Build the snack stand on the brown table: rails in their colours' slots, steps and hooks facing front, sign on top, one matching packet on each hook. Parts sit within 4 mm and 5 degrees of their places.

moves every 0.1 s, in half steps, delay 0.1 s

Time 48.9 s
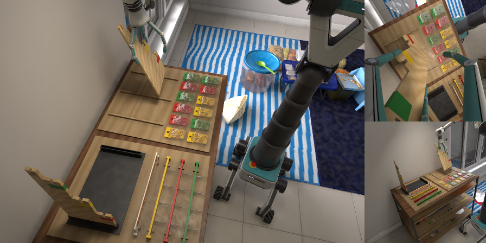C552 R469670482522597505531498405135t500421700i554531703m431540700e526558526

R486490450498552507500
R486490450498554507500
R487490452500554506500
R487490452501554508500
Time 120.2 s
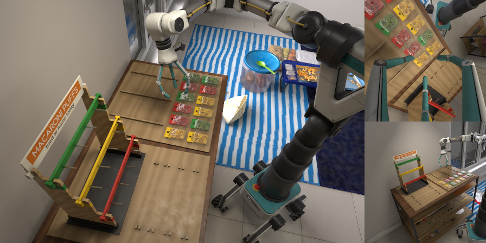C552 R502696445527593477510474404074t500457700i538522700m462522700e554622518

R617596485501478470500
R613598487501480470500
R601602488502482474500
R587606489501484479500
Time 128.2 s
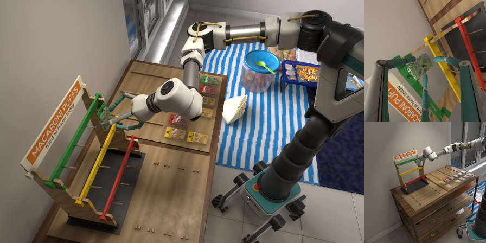C552 R442674386424563517513539409059t500463699i530517699m469518699e523638461

R484506503
R494506500
R500504500
hold
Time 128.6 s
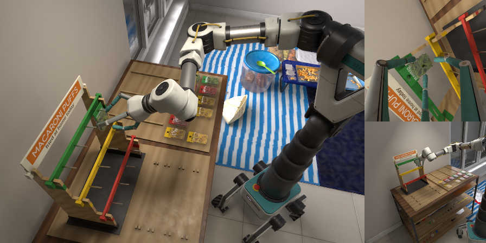C552 R439675387424563517513539409059t500463699i530517699m469518699e523638461

hold
hold
hold
hold
hold
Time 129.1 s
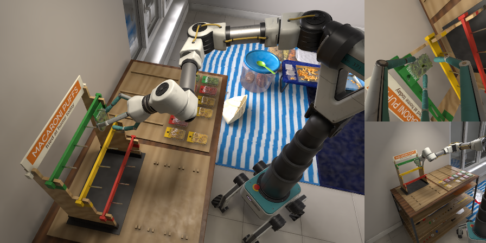C552 R439676387424563516513539409059t500463699i530517699m468518699e523639461

Rt500501500m501499500
Rt500501500m500500501
Rt500499500i501501500m499500500
Rt500498500i502501500m499501500
hold
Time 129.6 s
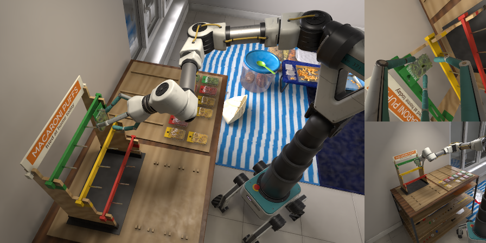C552 R439676387424563516513539409060t500463699i530517699m467519700e524639461

hold
Ri502501500m499500500
Ri502501500
hold
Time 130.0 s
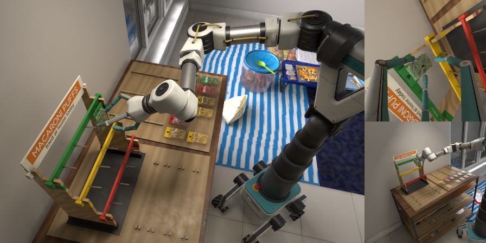C552 R439676387424563516513539409063t500461699i531518699m466519700e524639461

Ri502501501
hold
hold
R516488497
R530476495
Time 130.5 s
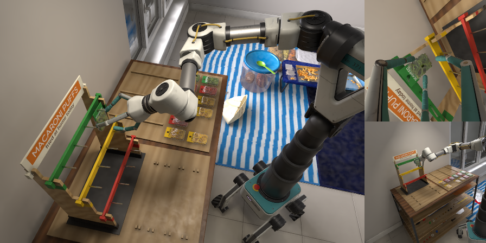C552 R439676387424563516513539409066t500461699i534520700m466519700e524639461

R557460488
R583452484499500498500e497484505
R610466481498498494500
R629486488496498487500t500497500i502501500m498502500
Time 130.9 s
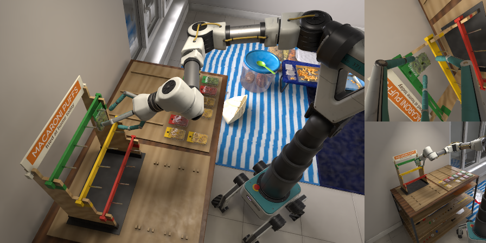C552 R446671385424563516513539409066t500461699i534520700m466519700e523638461

R631510508495498477500t500495500i504502500m496503500
R620526535493498465500
R595534560492498456500
R569536578490500451500
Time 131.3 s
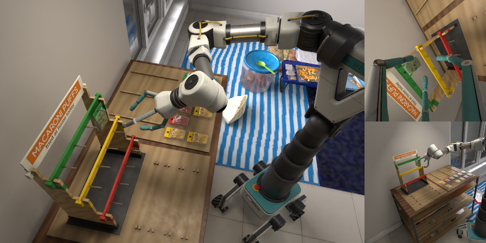C552 R465672385430570513518535408073t500457699i537521700m463522700e524638465

R550536591490500449500
R540536597489502447500
R538538599489500447500
R538538603489502447500
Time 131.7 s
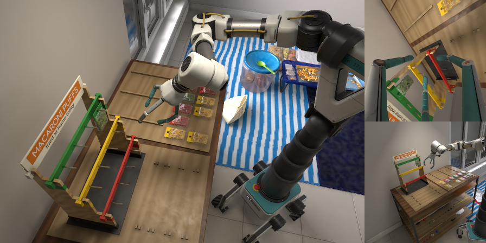C552 R476679398451587509526524407075t500456699i538522700m462522700e528637479

R541542607490500449500e547464598
R540544611490502449500
R543548614490500449500
R544550618489502447500
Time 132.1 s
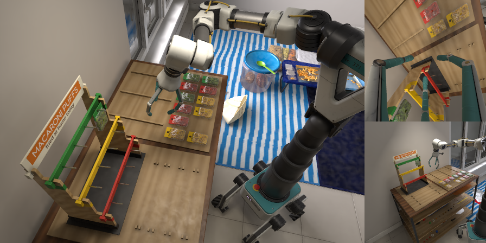C552 R483687415477597504531511405075t500456699i538522700m462522700e535632495

R546552624490502449500
R548554628488502449500
R548556629489500453500
R548558629490500455500
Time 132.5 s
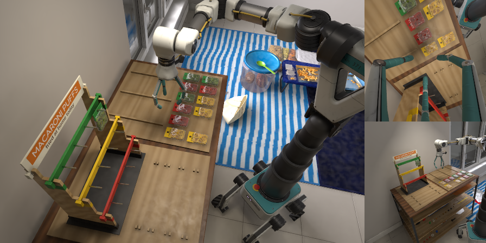C552 R492696433505600498531497405075t500456699i538522700m462522700e544627507

R550560629490500457500
R550560629493502458500
R551560631494502462500
R553560630493500465500
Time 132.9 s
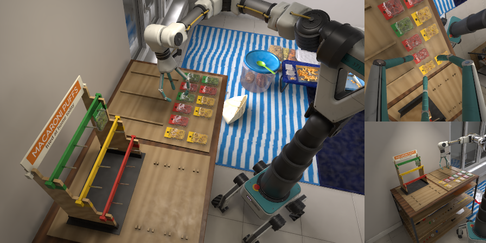C552 R501705453529595493529484405075t500456699i538522700m462522700e551623515

R553560630494500468500
R553562626495500470500
R548570615496500474500
R542582598498500480500
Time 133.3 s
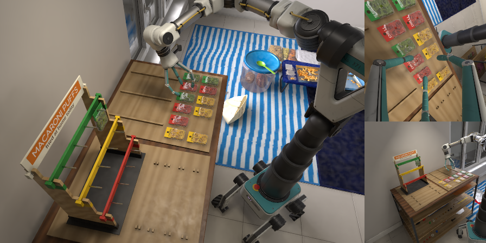C552 R509715474546588489524476406075t500456699i538522700m462522700e555621519

R532594574498500486500
R524602549499500490500
R515590527
R509572514
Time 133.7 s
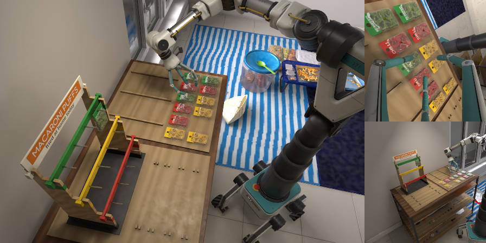C552 R515728487555582487521471407075t500456699i538522700m462522700e554624518

R504544505
hold
R504506499
hold
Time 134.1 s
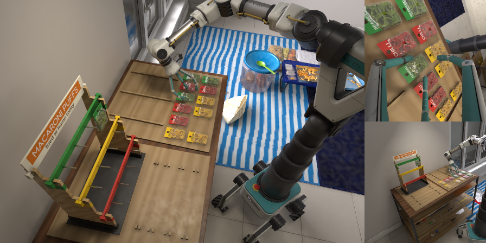C552 R516738489556582487521471407075t500456699i538522700m462522700e552629516

hold
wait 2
R503512497
R503526497t500503500i497499500m503498500
R503538495t500505500i495498500m504497500
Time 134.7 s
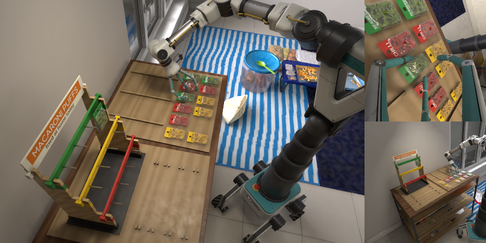C552 R516738489556582487521471407075t500456699i538522700m462522700e552629516

R503540497m504497500
R503528497t500505500i496497500m505497500
Rt500505500i496497500m505498500
Rt500501500i499499499m502499499
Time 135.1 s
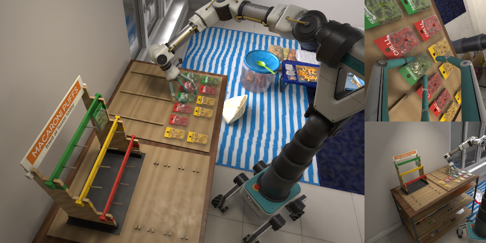C552 R516745488556582487521471407064t500461699i533520700m466519700e551633514

Rt500501500i497499499m503497499
Rm502496499
Rt500502500
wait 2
R502482499
R504462499
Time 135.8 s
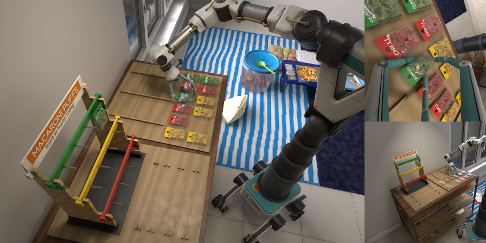C552 R516745488556582488521471407060t500462699i529517699m468519699e551633514

R501424496501500502500
R500394485
R490378461502500506500
R483380434502500508500
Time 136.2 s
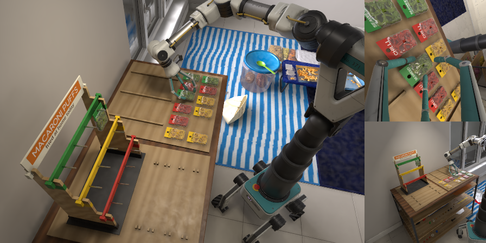C552 R516737488555582488521472407060t500462699i529517699m468518699e553628516

R473400404502500512500
R466420381503500516500
R462436369504500518500
R458444362504500520500e464518466
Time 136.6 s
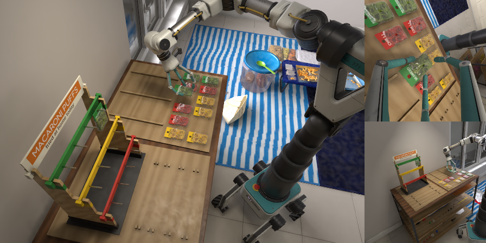C552 R511721475551586489523474406060t500462699i529517699m468518699e554623518

R460448362505500522500t500504499i499499500m503497500
R459448360504500524500
R460450362504500524500
R460450362504500526500
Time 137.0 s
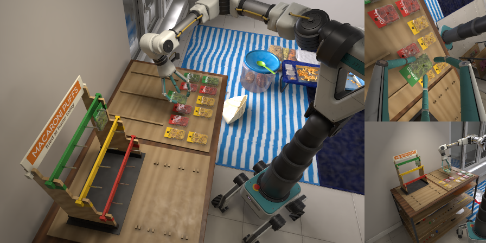C552 R504713454541591492526480406059t500463699i529517699m468519700e548626512

R460450362505500528500
R461448359505500530500
R461448361505500530500
R463450361505500530500
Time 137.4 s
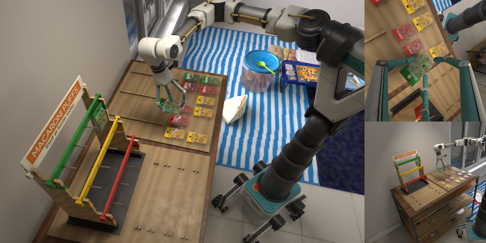C552 R496706433527596494529486405058t500463699i529517699m468519700e541631503

R461450361506500532500
R461452361507498534500e448512403
R463450361505498536500
R463450361506498538500
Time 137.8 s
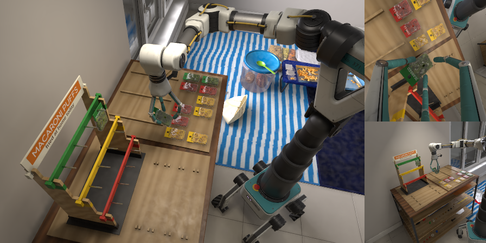C552 R489699411511599498530494405058t500464699i529517699m468519700e532635489

R463450361506500538500
R463452361507500540500
R463452361509500541500
R465454360507500542500
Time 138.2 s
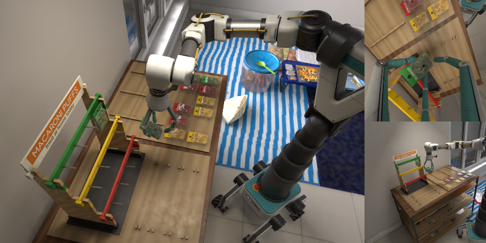C552 R481692390491600501531504405058t500464699i529517699m468519700e525635471

R465452360508500544500
R466454362508498546500
R466454362509498548500
R466454362509498548500
